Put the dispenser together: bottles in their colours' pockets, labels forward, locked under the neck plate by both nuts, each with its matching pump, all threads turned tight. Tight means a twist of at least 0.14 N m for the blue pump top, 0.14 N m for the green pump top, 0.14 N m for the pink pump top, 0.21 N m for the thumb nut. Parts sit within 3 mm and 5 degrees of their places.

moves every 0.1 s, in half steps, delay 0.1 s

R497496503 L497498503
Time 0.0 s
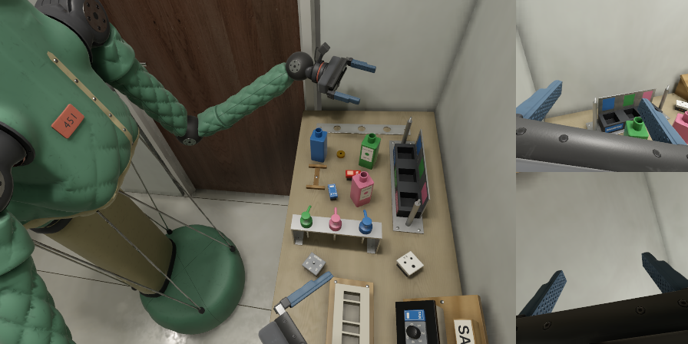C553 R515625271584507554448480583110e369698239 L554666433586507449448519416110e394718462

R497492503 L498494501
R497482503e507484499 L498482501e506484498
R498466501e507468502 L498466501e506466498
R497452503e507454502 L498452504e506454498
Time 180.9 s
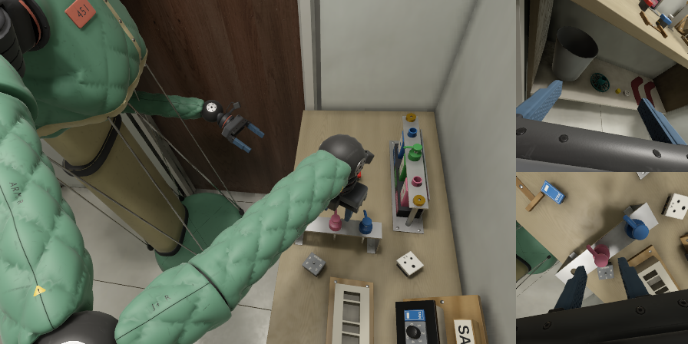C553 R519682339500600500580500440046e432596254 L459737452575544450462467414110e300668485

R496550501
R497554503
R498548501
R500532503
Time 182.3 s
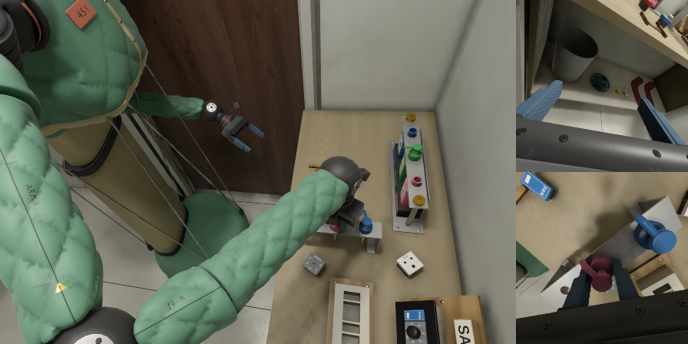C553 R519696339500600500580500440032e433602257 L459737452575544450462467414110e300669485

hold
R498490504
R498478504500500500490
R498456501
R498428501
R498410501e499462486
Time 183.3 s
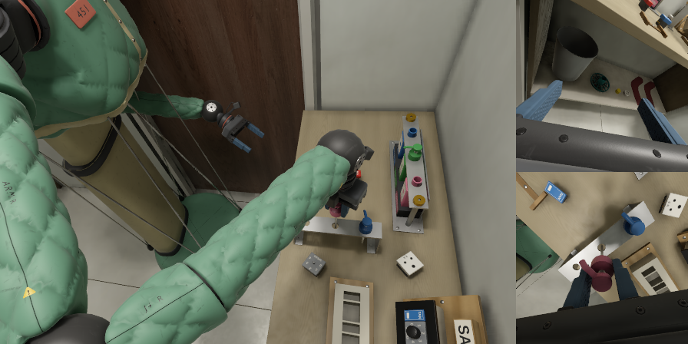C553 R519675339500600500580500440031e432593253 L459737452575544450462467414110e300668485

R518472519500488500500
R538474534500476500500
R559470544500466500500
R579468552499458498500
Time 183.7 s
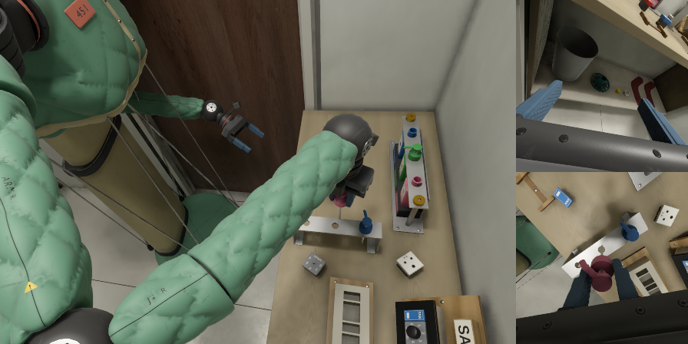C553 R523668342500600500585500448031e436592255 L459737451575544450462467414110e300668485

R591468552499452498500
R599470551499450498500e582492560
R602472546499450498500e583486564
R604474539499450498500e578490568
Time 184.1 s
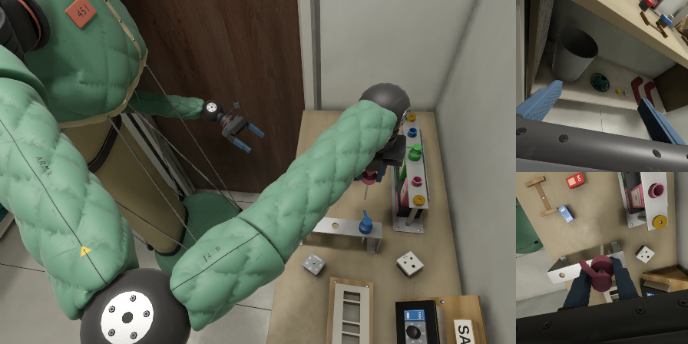C553 R541663353500600500598500478031e452591266 L459737452575544450462467414110e300668485

R607476537502448499500e576490572
R602482533502452499500
R591488526500458497500
R568494517499468498500
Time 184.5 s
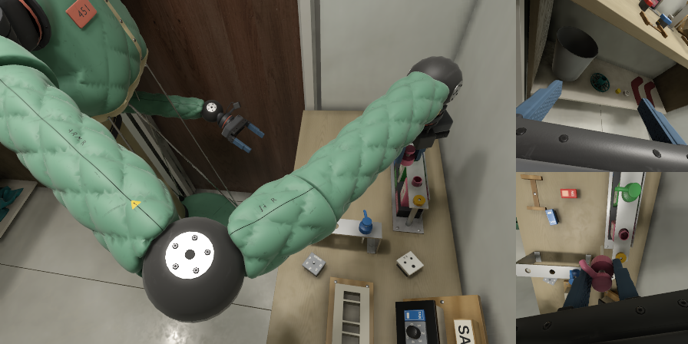C553 R563659360500600500599500514031e467588280 L459737451575544450462467414110e300668485

R542498510499480498500
R519500505499490498500
R505498503
hold
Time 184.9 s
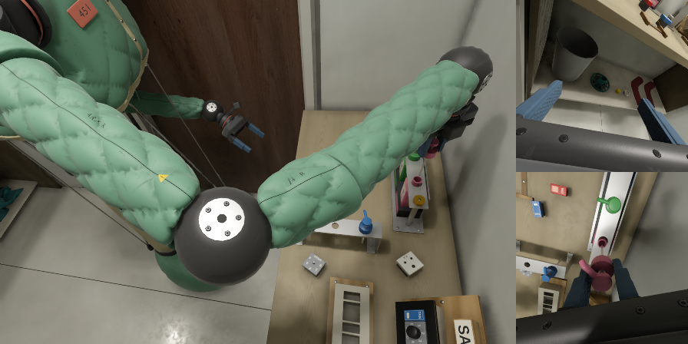C553 R574659363500600500595500530031e473588288 L459737452575544450462467414110e300668485

hold
hold
R497504503500492500500
R497512503501484502500
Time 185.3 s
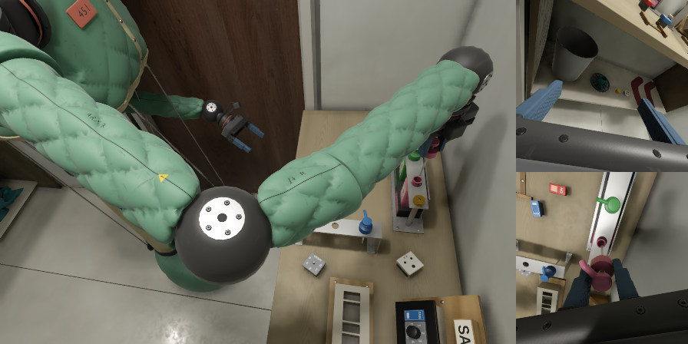C553 R574659363500600500595500530031e474588288 L459737452575544450462467414110e300668485

R497526503501474502500
R498538501501468502500
R498548501500464500500
R500552503502464499500e505518516
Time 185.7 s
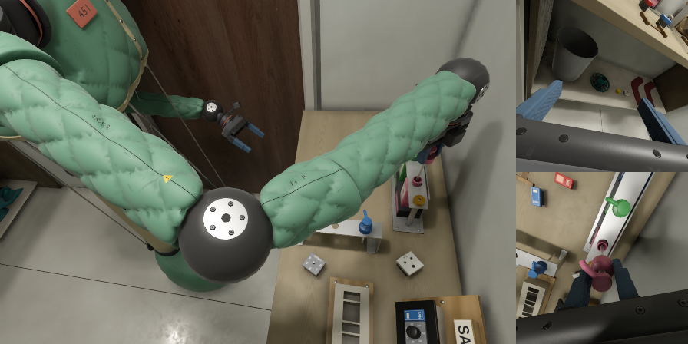C553 R574666363499600501587501548031e474591289 L459737452575544450462467414110e300668485

R498556504500464497500
R498556504500464497500
R497554503500466500500
R498550501500468500500
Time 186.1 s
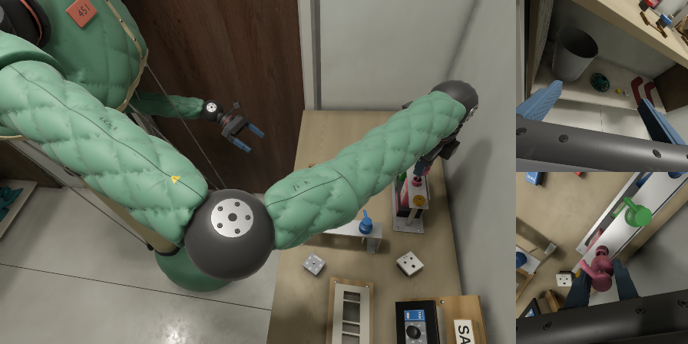C553 R574678363500600501572499570031e474594291 L459737452575544450462467414110e300668485

R498540501499478498500
R497530503499488498500
R497520503
R497514503
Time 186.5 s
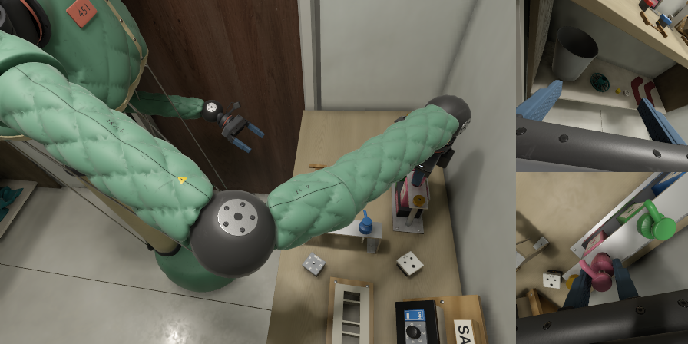C553 R574686363500600501562500579031e474599293 L459737451575544450462467414110e300668485

R498506501
R500500503
hold
hold
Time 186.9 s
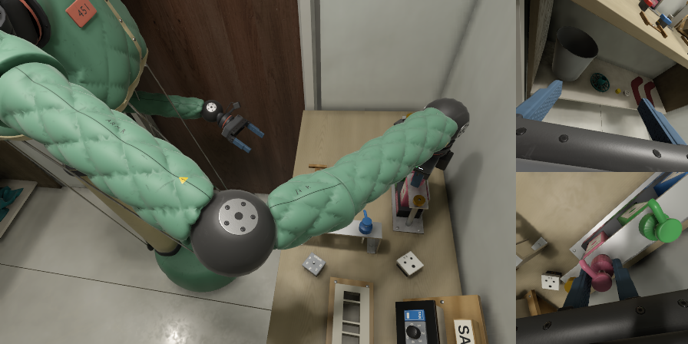C553 R574688363500600500562500579031e474600294 L459737452575544450462467414110e300668485

R498500501500546500500e502506506
R498500501500592500500
R497500503500614500500
R497500503500616500500e496518508
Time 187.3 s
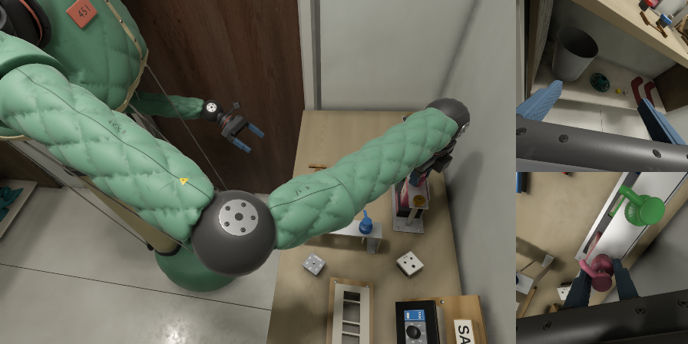C553 R574688363499600500588500548031e474600294 L459737451575544450462467414110e300669485

R497500503500618500500
R497500503500618500500
R497500503500618500500e498524510
R497500503500616500500
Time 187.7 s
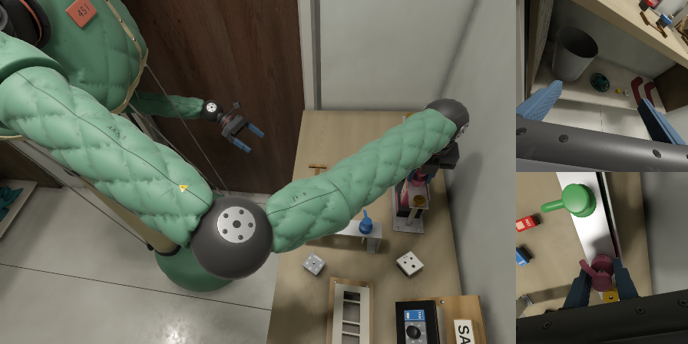C553 R574688363500600500595500468031e472604294 L459737452575544450462467414110e300668485

R497500503500618500500
R497500503500618500500e499522511
R497500503501618502500
R498500501501618502500
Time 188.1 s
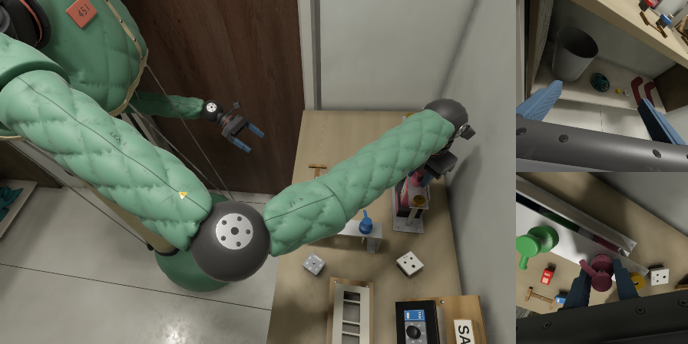C553 R574688363500600500541500409031e471608295 L459737451575544450462467414110e300668485

R498500504501618502500e499524514
R498500504500620500500
R497500503500618500500
R497500503501616502500e496526514
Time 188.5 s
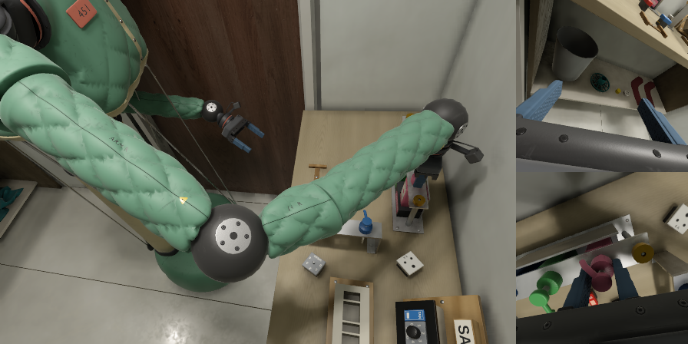C553 R574688363500600500461500408031e469612296 L459737451575544450462467414110e300668485

R498500501501618502500
R500500503500608500500
R497498503500572500500
R497498503500528500500
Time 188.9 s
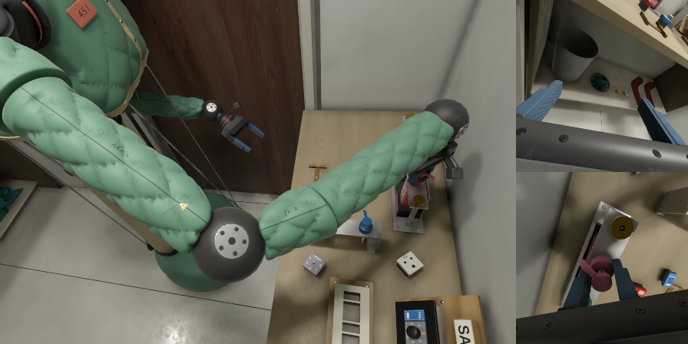C553 R574688363500600501407500462031e468617297 L459737452575544450462467414110e300669485

hold
hold
R498494501500492500540
R498490501500478500540
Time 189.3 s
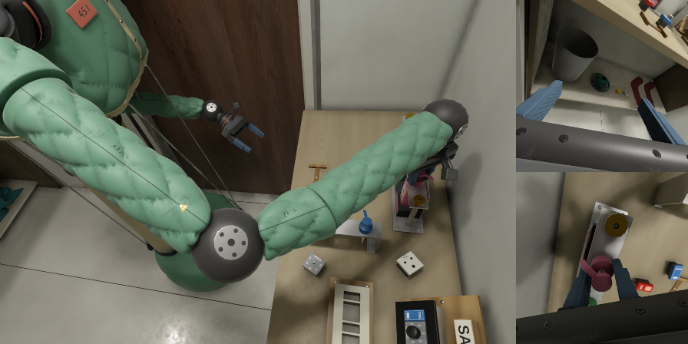C553 R574689363500600501406500467031e467618297 L459737452575544450462467414110e300669485

R500490503500446500540e513482503
R498494504500416500500e514476501
R497496503500398500500
R496496501500394500500
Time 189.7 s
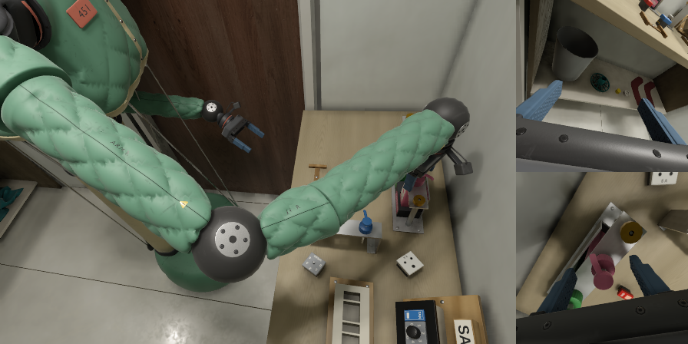C553 R574688363500600501429500429077e468615297 L459737452575544450462467414110e300668485

R498494501502396499500e511480501
R498496501502394499500
R498496501499394498500
R498496501499394498500e514482504
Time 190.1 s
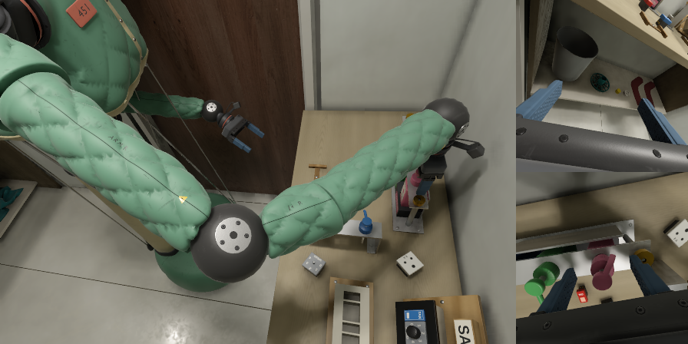C553 R574688363500600501496501400077e469611295 L459737452575544450462467414110e300668485

R500496503500392500500
R498496501500394500500
R497496503500394500500e511482504
R497496503502396499500
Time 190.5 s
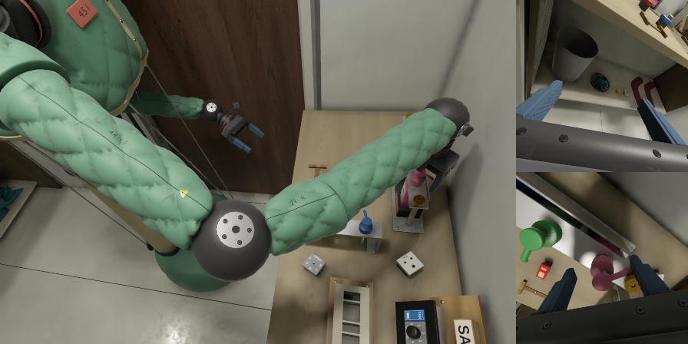C553 R574688363500600501566501425077e471607295 L459737452575544450462467414110e300668485

R497498503502394499500
R497498503499396498500e511486507
R498498501499394498500
R500498503499392498500
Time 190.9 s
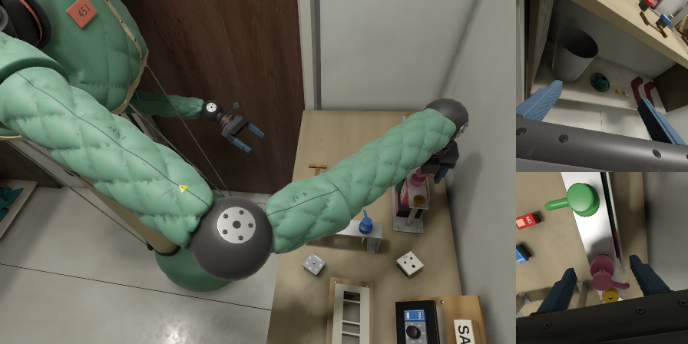C553 R574688363500600500600500491077e472604294 L459737451575544450462467414110e300668485

R498502501500396500500e512490508
R500498503500400500500
R498498501500436500500
hold
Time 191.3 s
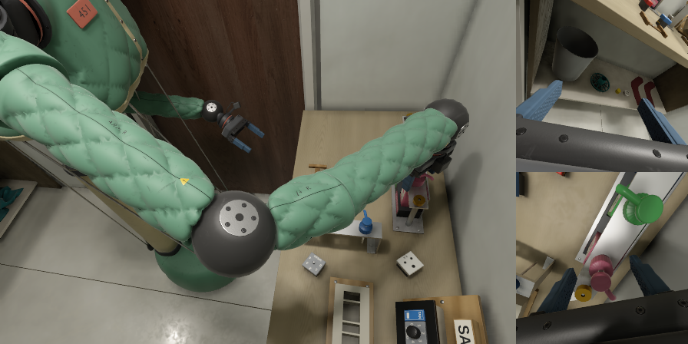C553 R574689363500600500580500561077e474600294 L459737451575544450462467414110e300669485

R498498501499496498500
R498496501
hold
R497496503500500500460
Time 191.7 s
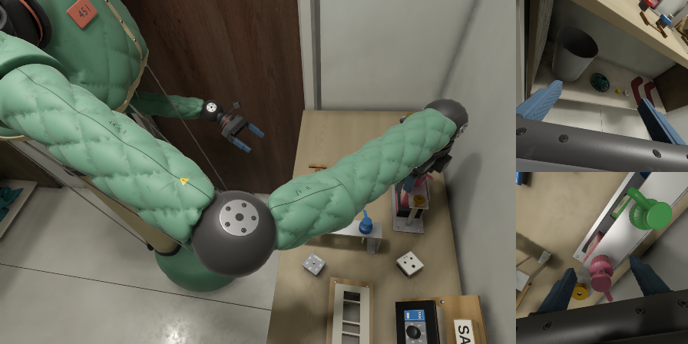C553 R574689363500600500578500562077e474600294 L459737451575544450462467414110e300669485

R497496503500500500460
R498496501500500500460
R498496501500500500463
hold
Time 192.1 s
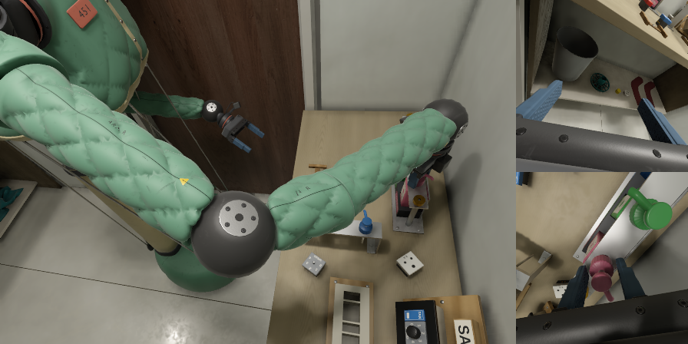C553 R574689363500600500578500562037e474600294 L459737452575544450462467414110e300669485

hold
hold
hold
R497498503500508500491
R497498503500544500500
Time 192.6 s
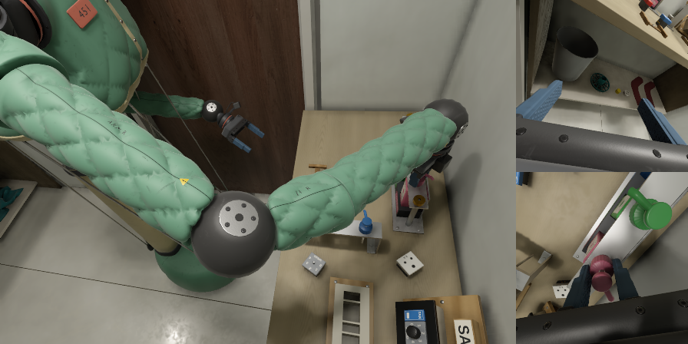C553 R574689363500600500578500562031e474600294 L459737452575544450462467414110e300669485

R497498503500582500500e503510510
R498498501500604500500
R500498503500608500500
R498498504500610500500
